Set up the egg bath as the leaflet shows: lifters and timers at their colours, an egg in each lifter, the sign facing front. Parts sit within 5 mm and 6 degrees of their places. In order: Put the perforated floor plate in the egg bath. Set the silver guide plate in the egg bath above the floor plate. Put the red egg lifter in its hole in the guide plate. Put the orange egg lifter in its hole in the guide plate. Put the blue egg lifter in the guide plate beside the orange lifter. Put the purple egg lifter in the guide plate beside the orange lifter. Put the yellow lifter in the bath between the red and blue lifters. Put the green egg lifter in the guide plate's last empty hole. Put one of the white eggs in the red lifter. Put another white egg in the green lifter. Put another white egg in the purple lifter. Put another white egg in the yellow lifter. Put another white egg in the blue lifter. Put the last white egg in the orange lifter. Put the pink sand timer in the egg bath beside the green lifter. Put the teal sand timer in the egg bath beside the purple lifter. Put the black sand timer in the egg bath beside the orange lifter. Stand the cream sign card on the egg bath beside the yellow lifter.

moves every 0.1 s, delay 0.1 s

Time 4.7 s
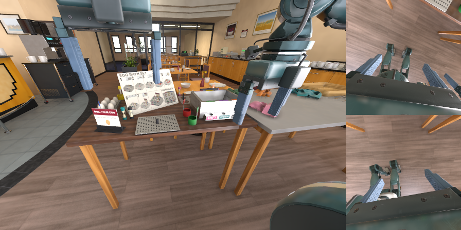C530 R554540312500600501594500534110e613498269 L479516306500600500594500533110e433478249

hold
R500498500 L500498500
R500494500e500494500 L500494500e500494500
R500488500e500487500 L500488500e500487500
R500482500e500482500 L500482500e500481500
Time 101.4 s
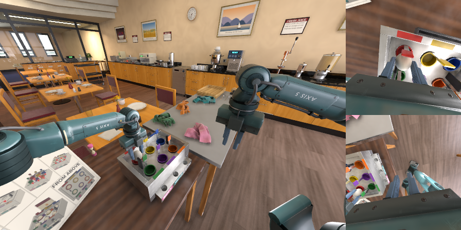C530 R549572322500600500580500440022e617537297 L459614349500600499562501579042e419545287

hold
hold
hold
L500500500
L499501501
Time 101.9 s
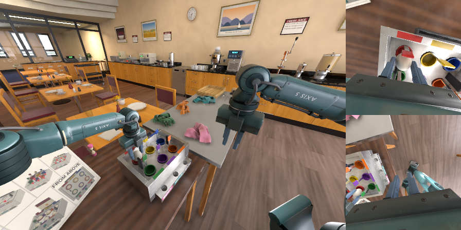C530 R549572322500600500580500440022e617537297 L458614349500600500562500579042e419544287

L497504502
L497507503
L497510503
L498511501
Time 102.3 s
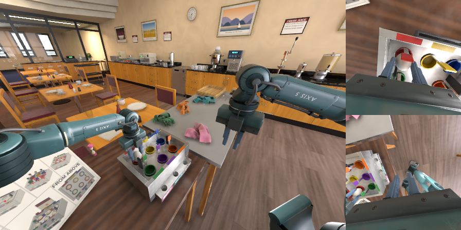C530 R549572322500600500580500440022e617537297 L457616350500600500562500579042e419546287

L500511500e502504501
L500510500e503503502
Re500497499 L500508500e502503500
L500506500e501501500
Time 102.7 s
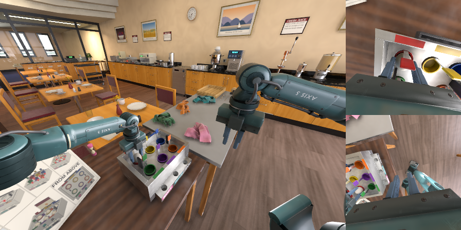C530 R549571322500600500580500440022e617536297 L457620350500600499562501578042e420547287

L500503500e501502501
L500502500500500500514e500503500
hold
hold
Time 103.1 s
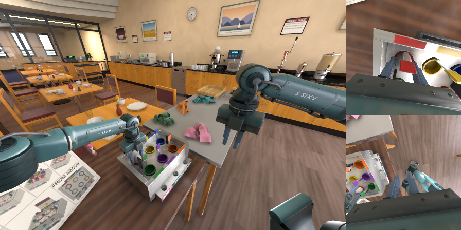C530 R549571322500600500580500440022e617536296 L457622350500600500562500579048e420548287

hold
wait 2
L500499500
hold
L500488500
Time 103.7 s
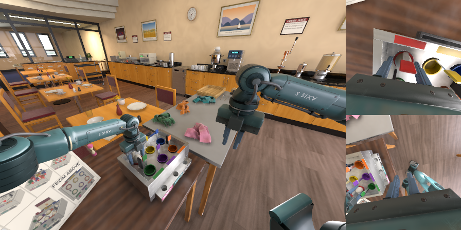C530 R549571322500600500580500440022e617536297 L457622350500600500562500579056e420548287

L500471500
L500453500
L498443498
L491441493499496500500
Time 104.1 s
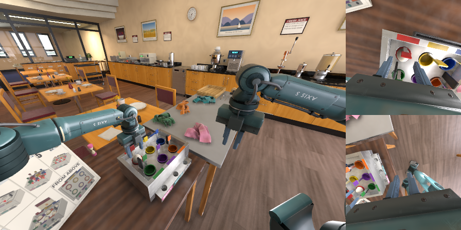C530 R549571322500600500580500440022e617536297 L457607350500600500562500579056e419542287

L480444485499489499500
L469451477499484499500e467469477
L461458470499480498500
L457467466499477498500
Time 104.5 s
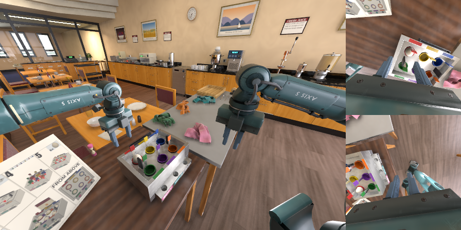C530 R549572322499600500580500440022e617536296 L447584342501600499547500588056e409529280

L454473464499476498500
L451477463499475498500
L450481463499474498500
L450485463499473498500e467495453
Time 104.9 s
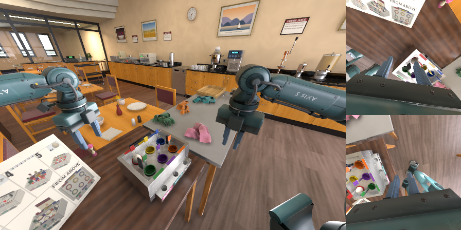C530 R549572322499600500580500440022e617536297 L427573327504600500513499599056e391523264

L449487462499473498500
L449490461499474498500
L448492461500473498500
L448494461500473498500
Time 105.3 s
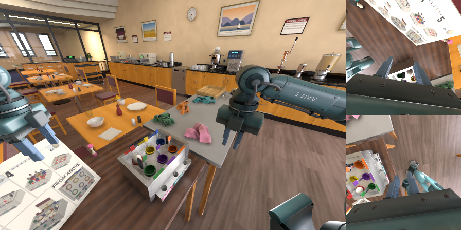C530 R549572322499600500580500440022e617536296 L406568311507600502474500597056e378523243

L448496461500473498500
L448498462500473499500
L448500462501473499500e493515454
L448502462501474499500e496517457
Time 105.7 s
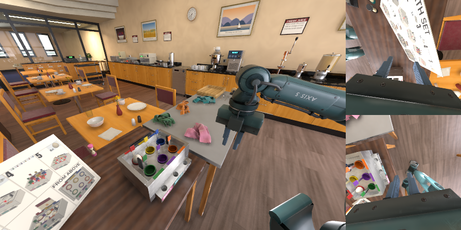C530 R549572322499600500580500440022e617536296 L383566294508599506438500578056e371529221

L448504462501474499500e499518460
L448506462501473499500
R500500500 L449508462501473499500
L449511462501474499500
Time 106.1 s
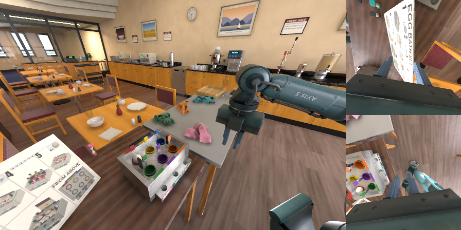C530 R549572322499600500580500440022e617536297 L361568278507599512412500548056e370537203

L449514463501474500500
L449517463502474500500
L449520464502475500500
L450523465501476501500
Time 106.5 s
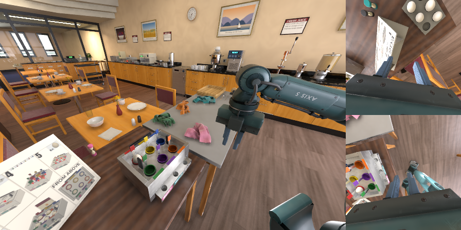C530 R549572322499600500580500440022e617536296 L339574261503599516401501510056e372545192

L452527466501476501500
L454532467501476501500
L456537468501478501500
L460542472502480501500e502506498
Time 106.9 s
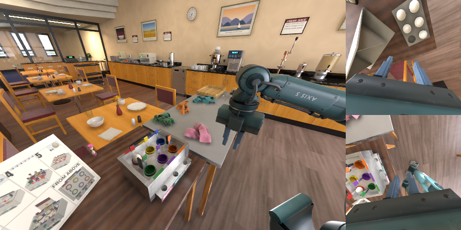C530 R549572322499600500580500440022e617536297 L318587246496598518403501475056e374548187

L464547475502482502500
L469552479501485502500
L476557484500489501500
L483557490500492501500
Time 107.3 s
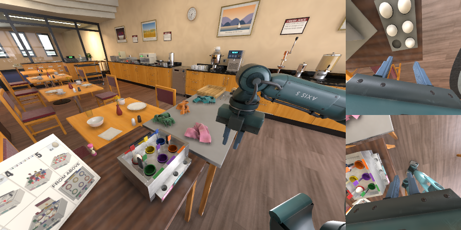C530 R549571322499600500580500440022e617536297 L304607236491598518413501451056e374549187

L489553495
L495540498501498501500
L498519500
L499504501500500501500
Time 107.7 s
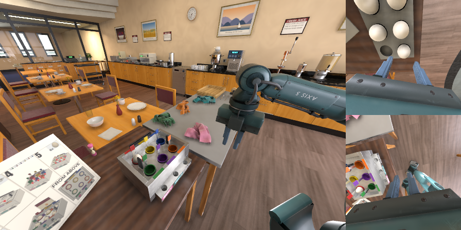C530 R549571322500600500580500440022e617536296 L301627233490598518416501446056e371548194

hold
hold
hold
L501513501
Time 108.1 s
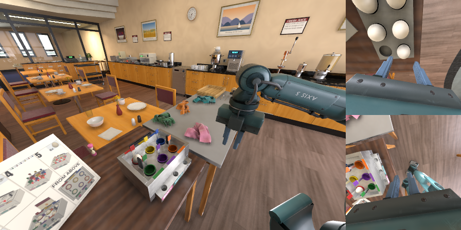C530 R549571322500600500580500440022e617536297 L300627233489598517416500446056e371548195

L503526501
L502528501500500501500
L500522500500500501497
L500513500e500507507
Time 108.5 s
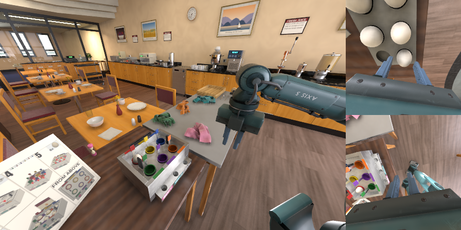C530 R549571322500600500580500440022e617536296 L301636233488598517416500446056e370549199

L500505500500500500497
hold
L500499500500500500497
hold
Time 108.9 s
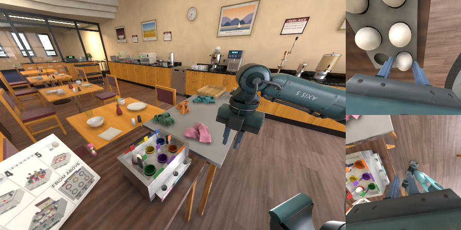C530 R549571322500600500580500440022e617536297 L301638234488598517416500446047e370550201

L500500500500500500497
hold
L500500500500500500497
hold
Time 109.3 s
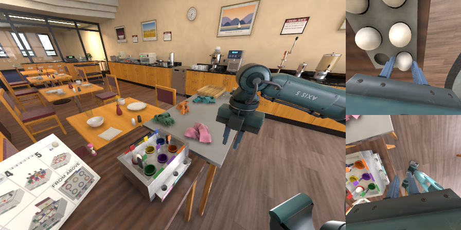C530 R549571322500600500580500440022e617536297 L301638233489598517416500446041e370550201

L500500500500500500497
hold
L500497500500500500497
L500483500
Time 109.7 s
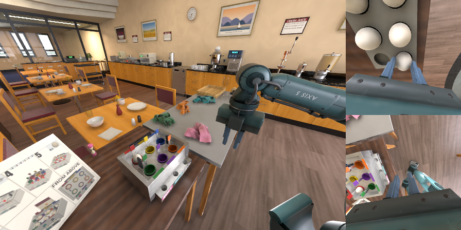C530 R549571322500600500580500440022e617536297 L301638233489598517416500446039e370550201

L501467501
L504452502501502500500
L508442504500504500500
L514439507500506500500
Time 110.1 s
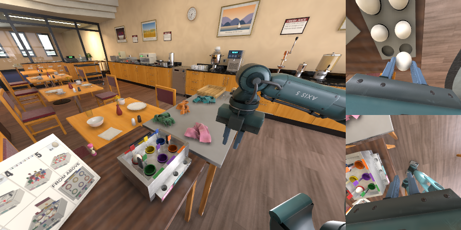C530 R549571322500600500580500440022e617536297 L302622234489598518415500448039e372548192

L520440511500509500500
L526443515500512499500
L531447518500514499500
L537451521500516499500
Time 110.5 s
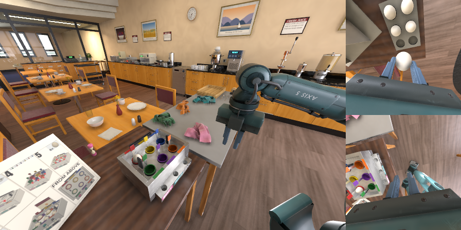C530 R549571322500600500580500440022e617536297 L311597240491598520408500460039e375548183

L542454524499519500500
L545459527499521500500
L547463528500522499500
L550466529500523498500
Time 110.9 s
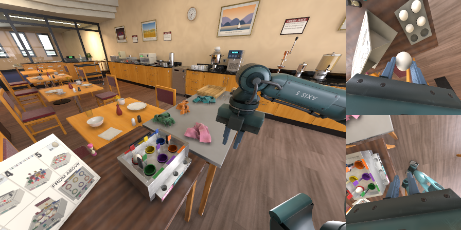C530 R549571322500600500580500440022e617536297 L329578249496598521401498487039e376548182

L552469531500524499500
L554473531500524499500
L555476532500525499500
L556478532499526499500
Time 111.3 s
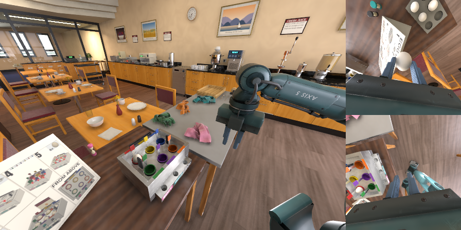C530 R549571322500600500580500440022e617536297 L351565262503598521402499521039e374546187

L556481532499526499500
L557484532500526499500e494486530
L557486532500525499500e495483532
L558488533500526499500
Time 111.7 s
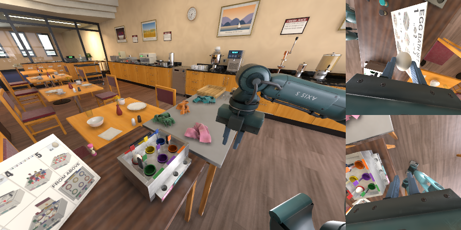C530 R549572322500600500580500440022e617536297 L374558275510598518417499555039e370541198

L558491532500526499500
L558494532500526499500
L557496532500526499500
L557499532500526499500e508484550
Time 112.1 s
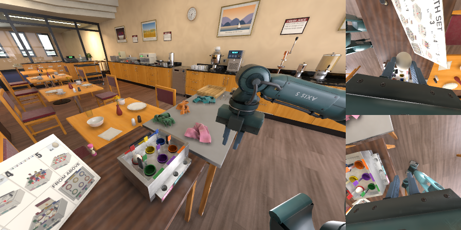C530 R549572322500600500580500440022e617536297 L399554289517598512444499583039e369534216

L557501532500526500500e512484550
L556503532500526500500e516487552
L556506531500526499500e520492553
L555509531500526499500e524495552
